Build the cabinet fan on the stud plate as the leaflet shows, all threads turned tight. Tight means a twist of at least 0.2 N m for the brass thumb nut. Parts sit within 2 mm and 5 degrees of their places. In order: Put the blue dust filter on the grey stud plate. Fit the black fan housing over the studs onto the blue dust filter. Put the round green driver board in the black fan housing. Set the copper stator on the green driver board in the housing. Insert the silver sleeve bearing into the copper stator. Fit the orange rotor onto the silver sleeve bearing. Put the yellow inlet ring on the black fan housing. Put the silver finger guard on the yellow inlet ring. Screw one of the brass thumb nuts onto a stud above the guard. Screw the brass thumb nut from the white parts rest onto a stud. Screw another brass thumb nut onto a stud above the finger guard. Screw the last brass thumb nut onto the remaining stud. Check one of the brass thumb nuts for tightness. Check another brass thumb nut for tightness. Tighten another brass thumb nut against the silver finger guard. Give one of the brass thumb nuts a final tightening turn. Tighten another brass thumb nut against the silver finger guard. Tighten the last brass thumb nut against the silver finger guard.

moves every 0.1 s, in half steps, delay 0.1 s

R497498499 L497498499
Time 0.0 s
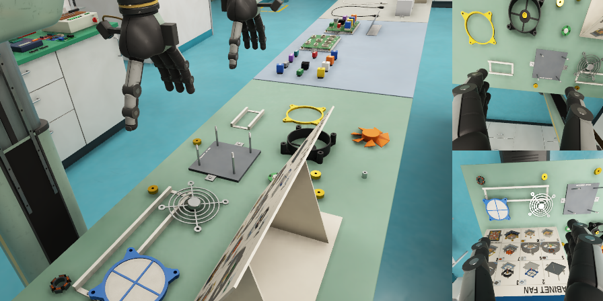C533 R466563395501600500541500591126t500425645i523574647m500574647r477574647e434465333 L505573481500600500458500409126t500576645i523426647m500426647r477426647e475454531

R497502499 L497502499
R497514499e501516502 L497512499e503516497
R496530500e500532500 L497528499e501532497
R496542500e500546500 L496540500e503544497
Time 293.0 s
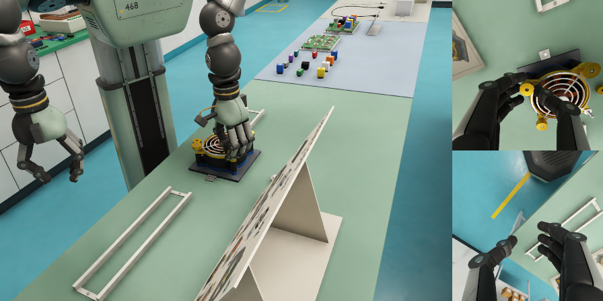C533 R408600398500600500593500537035t500473645i523525647m500525647r477524647e339515410 L494621442503600498440503580019t500518645i523490645m500481647r477488645e524492483

hold
L500498500498496501500t500496499m500505499
L500498500500490500500t500501500m500501500
L498498501500480500500i500499500m500499500r500499500
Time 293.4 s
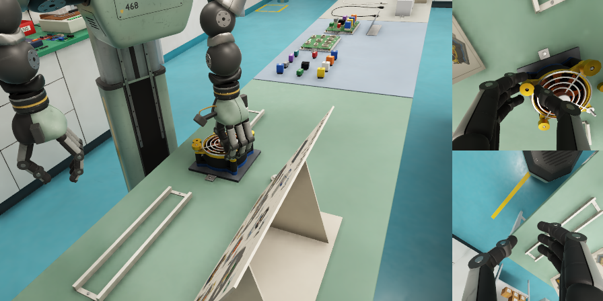C533 R408600398500600500593500537035t500473645i523525647m500525647r477524647e339515410 L495621442503600497440504580020t500519645i523491645m500481647r477488645e524491483

L498498501501464502500i500498500
L501498502501434502500t500501500m500499500r500498500
L501500502500404500500i500498500m500499500r500498500
L501500502502390499500t500505499i500494500m500495499r500494500
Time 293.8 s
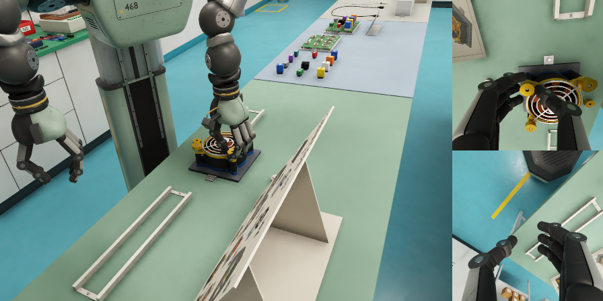C533 R408600398500600500593500537035t500473645i523525647m500525647r477524647e339515410 L494621442503600499415503552023t500521645i523489645m500479647r477486645e526494483

L501500504503390501500t500506499i500489501m500494499r500492501
L501498502502388499500t500504499m500496499
L501498502502388499500t500502500i500493501m500499500r500495501
L501500502500388500500i500496501m500502500r500497501
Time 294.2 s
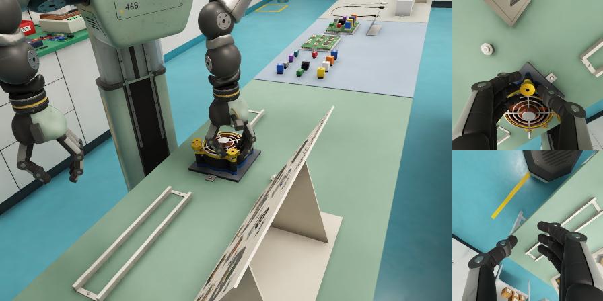C533 R408600398500600500593500537035t500473645i523525647m500525647r477524647e339515410 L494621442503600502404504472033t500525644i523480646m500474646r477479646e531501484

L501500504500388500500
L501498504502390499500e515530505
L503498503503388501500
L501500504503390501500
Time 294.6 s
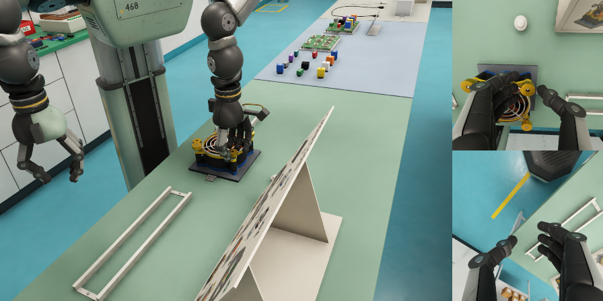C533 R409600398500600500593500538035t500473645i523525647m500525647r477524647e339515410 L494621442501600503456504410031t500526645i523477647m500476646r477477646e536508486

L501500504502388499500
L501500504502390499500e515530509
L503498503502386499500
L501498504502388499500
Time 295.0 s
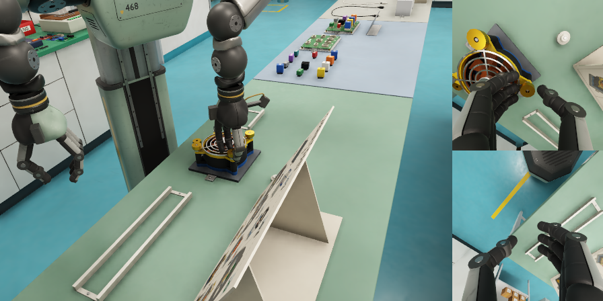C533 R408600398500600500593500537035t500473645i523525647m500525647r477524647e339515410 L495621442498600503538504408031t500526645i523477647m500476646r477477646e540516488

L501498504502390499500
L501500504502388499500e509514507
Re504496499 L501500504500388500500e504500505
L501498502500386500500
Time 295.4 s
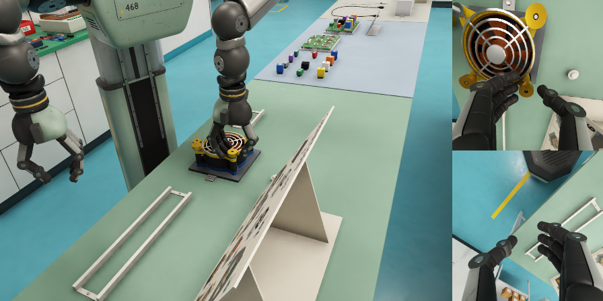C533 R409600398500600500593500537035t500473645i523525647m500525647r477524647e339515410 L495621442497600501594504465031t500526645i523477647m500476646r477477646e544521491

L500498504502386499500e503504503
L500498504502390499500e502498499
L499500503500390500500
Re504496499 L500500504501388502500e501510502
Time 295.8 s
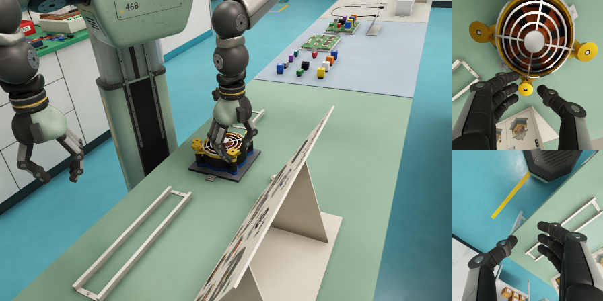C533 R408600398500600500593500537035t500473645i523525647m500525647r477524647e339515410 L495621442498600498588503547032t500526645i523477647m500476647r477477646e545521492

L500498504503390501500e499500496
Re506496498 L499498503502386499500e495500493
L497500503502386499500e493498492
L499498503502388499500e493502492
